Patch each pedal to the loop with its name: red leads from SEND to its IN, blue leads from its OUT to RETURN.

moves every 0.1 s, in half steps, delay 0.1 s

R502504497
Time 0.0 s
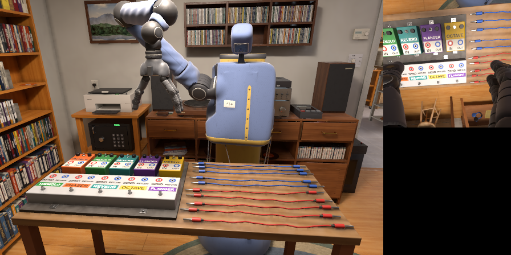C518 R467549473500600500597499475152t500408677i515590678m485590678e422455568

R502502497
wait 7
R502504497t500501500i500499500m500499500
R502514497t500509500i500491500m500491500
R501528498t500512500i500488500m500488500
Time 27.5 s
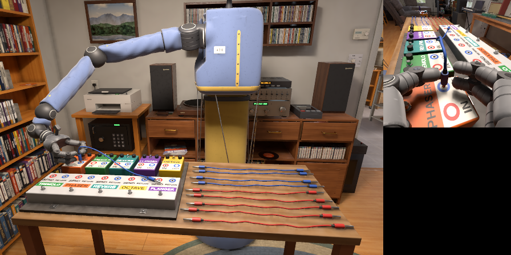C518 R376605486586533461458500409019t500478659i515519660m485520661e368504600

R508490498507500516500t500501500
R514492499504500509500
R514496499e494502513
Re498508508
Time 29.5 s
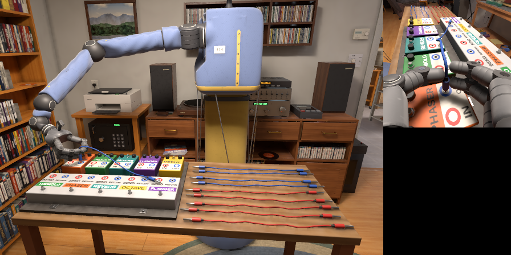C518 R378603487582543463459500409006t500485659i515512660m485515661e366496602

Ri500495500
Ri500495500
Ri500495500
Rt500508496i500495497m500493497
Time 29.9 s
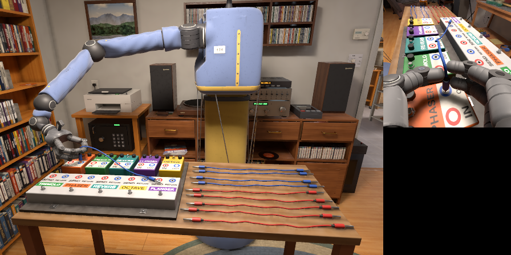C518 R378603487582543463459500409005t500484659i515507661m485516660e366496602

Rt500516490i500490492m500487493
Rt500521486i500485489m500483490
Rm500484491
Rt500517489
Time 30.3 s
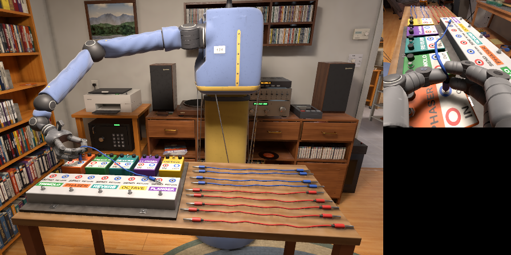C518 R378603487582543463459500409000t500489657i515503658m485514659e366496602

R503504499
hold
R503508499t500517489
R503512502
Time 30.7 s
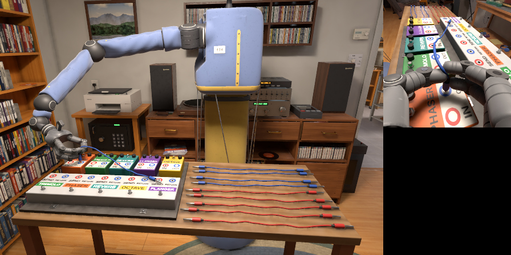C518 R378603487582543462459499409000t500489656i515502658m485514659e366497602

R505518503
R507524504
R507528504
R506530501
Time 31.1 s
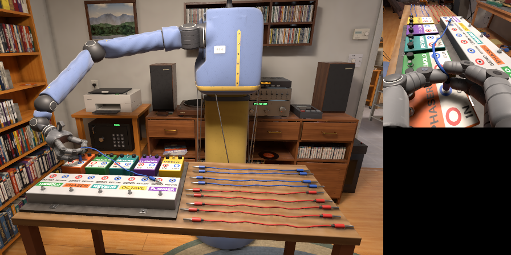C518 R379604487582543462459499409000t500490656i515502657m485515659e367497602

R506528501
R506526501
R504524500504500498500
R504522500t500515491i500491495
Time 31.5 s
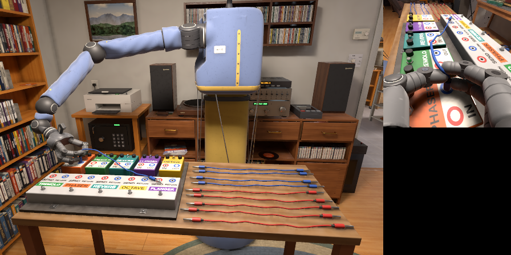C518 R379607487582543462459498409000t500491655i515500656m485516658e367499601

R504522500
hold
R504518500t500513492i500494496m500484493
R504512500t500503497i500505500m500492497
R503508502t500491502i500517503m500502500
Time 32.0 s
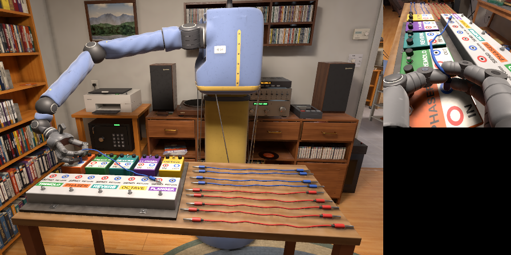C518 R379607487582543463459498409000t500490656i515500656m485516658e367499600

R502502501t500487504i500521505m500505502
R494494506t500486504i500521504m500506502
R480482509t500493502i500511502
R472468511495496504500t500498500i500503500m500502500
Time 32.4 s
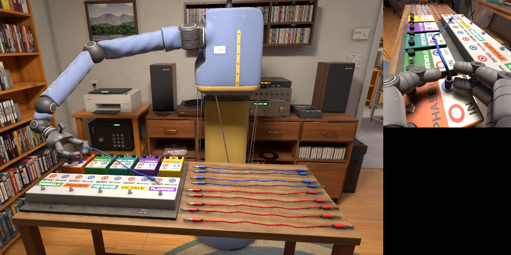C518 R378606488582543463459500409022t500477659i515521660m485521660e367498601

R474454508486492512500
R482440506477486519500m500499500e491462527
R489428503473480526500i500499500e491462527
R496418500468476530500e496462530
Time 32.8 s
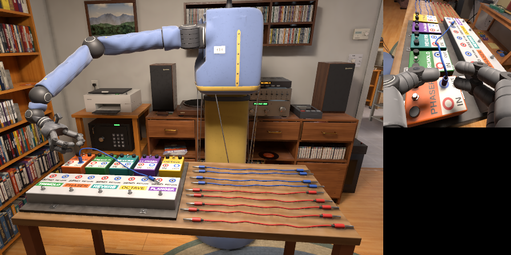C518 R372595491580547463467484407023t500477659i515522660m485522660e365492605

R504410498462470536500e492466533
R517416491458464538500e494472529
R545450480460462539500e495482523
R572474466461460537500
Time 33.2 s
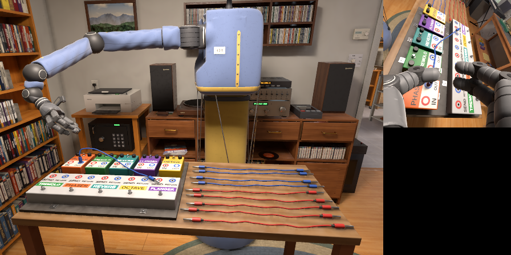C518 R374578490574557465495453412022t500477659i515522660m485522660e364485611

R594494456463458538500
R607508450462456540500
R609510451463456538500
R607508450464454537500
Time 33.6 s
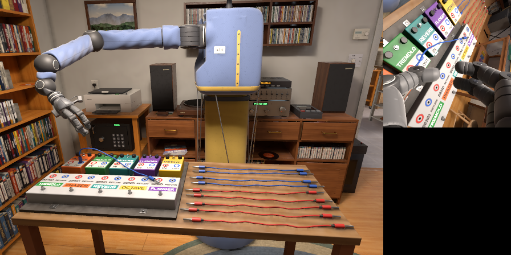C518 R393577481566569469537435433022t500477659i515522660m485522660e364482609

R608508449466452538500e502490469
R607510450467452536500e503486464
R609510451469450535500e506486455
R609510451471448536500e511486446
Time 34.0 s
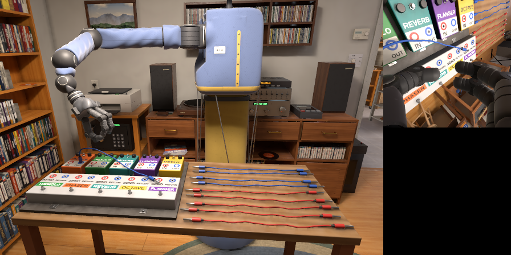C518 R416578470556578473573438470022t500477659i515522660m485521660e366480599

R606510452472446535500
R609510451475444534500
R607510450478444533500
R604514451479442531500e532476419
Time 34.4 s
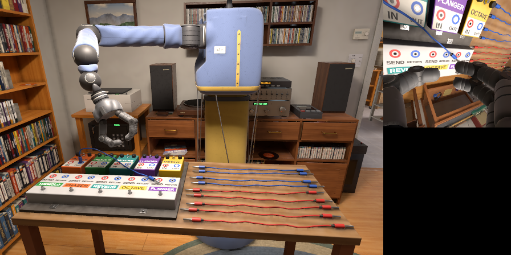C518 R439580460545587477589458515022t500477659i515522660m485521660e371477579

R591528457481442531500
R577544465483442532500
R558566474485442528500
R543578479486442527500
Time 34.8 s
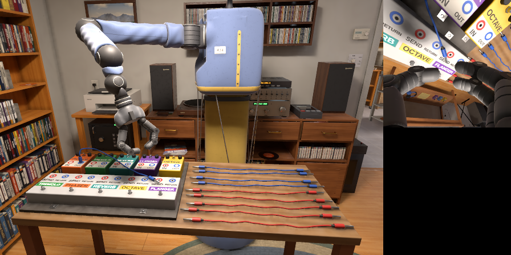C518 R457587452532593482580483557022t500477659i515522660m485521660e381473557

R524578487491452523500e524504461
R516566493494462517500e514504476
R509550496496474511500e508506491
R505534496498484508500
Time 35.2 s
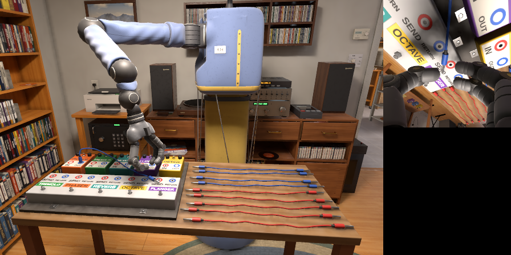C518 R461603450524596486557497582022t500477659i515522660m485521660e390475542

R503514495
R504506498499498502500
R501504498
hold
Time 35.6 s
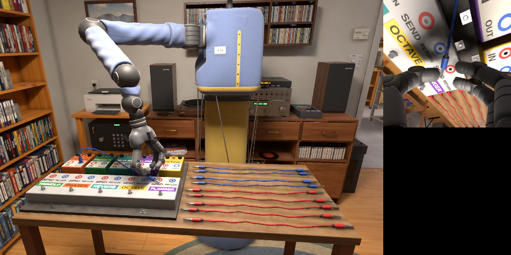C518 R462605449522597486553500585022t500477659i515522660m485521660e392476540

hold
hold
R502504497
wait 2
R500514496500508500500
R499524495500516500500
R499532495500520500500
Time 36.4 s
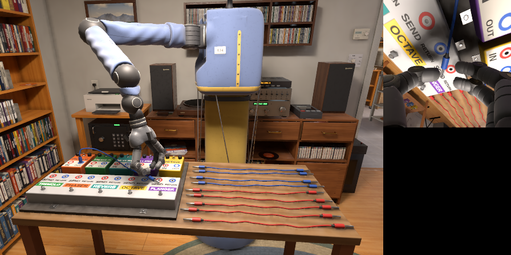C518 R462605449522597486554500584022t500477659i515522660m485521660e392476540

R499534495500520500500
R500532496
R500526496500504500500
R502516497
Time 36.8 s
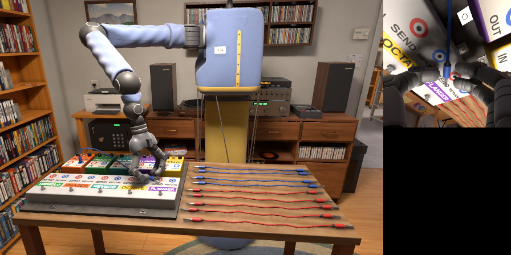C518 R461611448520597483565500576022t500477659i515522660m485521660e392481540

R501508498
hold
hold
Rt500505500i500496501m500495500
hold
